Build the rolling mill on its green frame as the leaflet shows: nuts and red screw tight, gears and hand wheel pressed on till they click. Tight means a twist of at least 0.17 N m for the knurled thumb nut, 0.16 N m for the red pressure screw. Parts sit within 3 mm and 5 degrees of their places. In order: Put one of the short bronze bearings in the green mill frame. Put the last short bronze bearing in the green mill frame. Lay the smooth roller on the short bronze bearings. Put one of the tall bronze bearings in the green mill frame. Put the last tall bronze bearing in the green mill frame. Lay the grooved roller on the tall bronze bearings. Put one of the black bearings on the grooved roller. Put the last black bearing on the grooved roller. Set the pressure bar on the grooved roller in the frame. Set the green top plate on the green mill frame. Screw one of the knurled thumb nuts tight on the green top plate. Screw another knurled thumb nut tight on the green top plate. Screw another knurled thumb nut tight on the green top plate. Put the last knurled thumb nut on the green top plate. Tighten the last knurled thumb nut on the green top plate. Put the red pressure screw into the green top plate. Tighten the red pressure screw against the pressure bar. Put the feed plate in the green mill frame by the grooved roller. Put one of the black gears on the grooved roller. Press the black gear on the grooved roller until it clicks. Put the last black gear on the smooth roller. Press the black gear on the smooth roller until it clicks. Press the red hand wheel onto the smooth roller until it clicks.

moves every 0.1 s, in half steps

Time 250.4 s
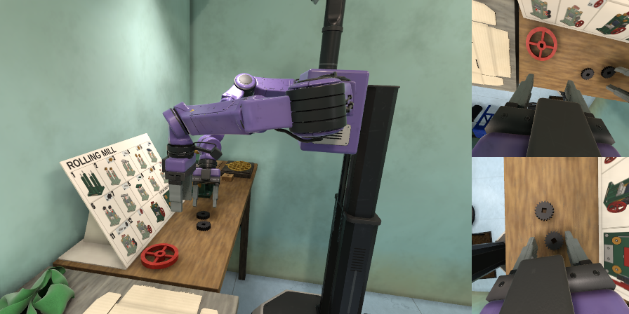C514 R474604469499587450400500502058e507501551 L464578416500600499516501599065e530508366

R491528499498502501500
R491532499
R494534500
R498530501
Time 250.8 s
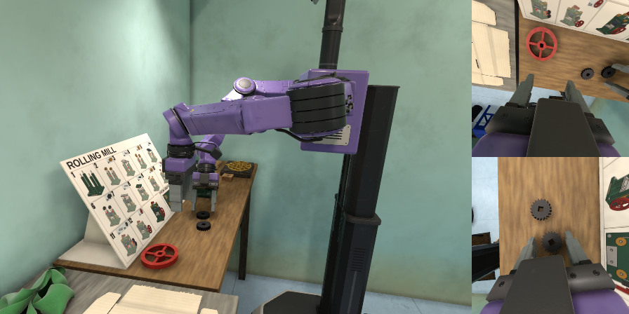C514 R473608468498586450400500503058e507506550 L464578416500600499516501599065e530508366

R500522500
hold
hold
hold
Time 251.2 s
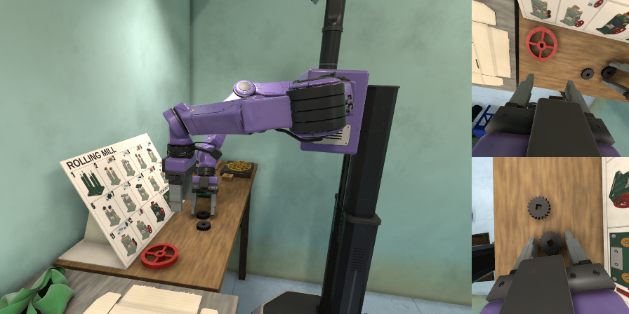C514 R473611468498586450400500503058e507508550 L464578416500600499516501599065e530508366

R501500502500500500472
hold
hold
R500500500
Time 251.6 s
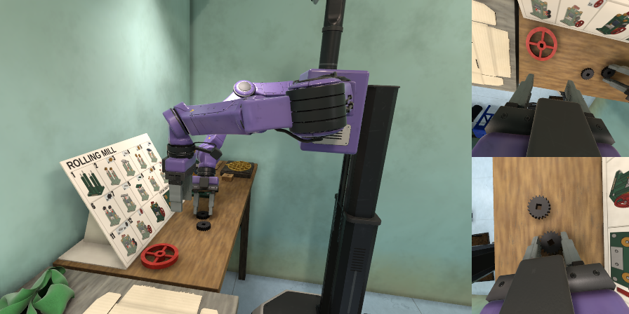C514 R473611469498586450400500503042e507508550 L464578416500600499516501599065e530508366

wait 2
R500480500
R499456503500498500500
R499420509504488505500
R501390519510478509500e505404513
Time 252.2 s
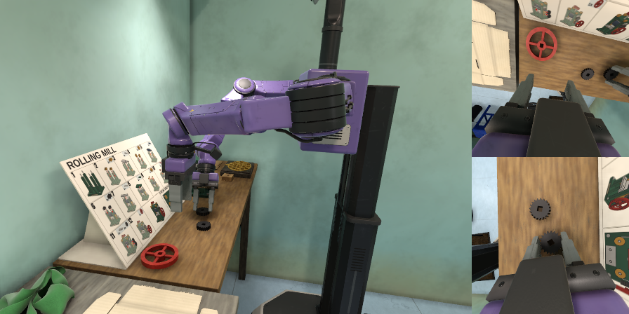C514 R473606469498587450400499502042e507504551 L464578416500600499516501599065e530508366

R502370527516466513500e513386512
R502358532521458515500
R501354534524452516500
R501350536526450516500
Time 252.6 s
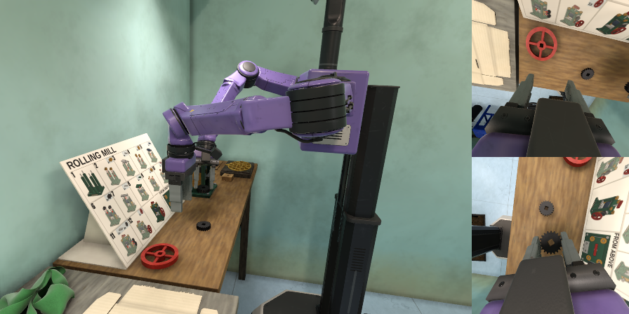C514 R473585473500591458402492482042e510486553 L464578416500600499516501599065e530508366

R500350537524450518500
R500348539524450518500
R500348537523450521500
R498348538520450522500e551412514
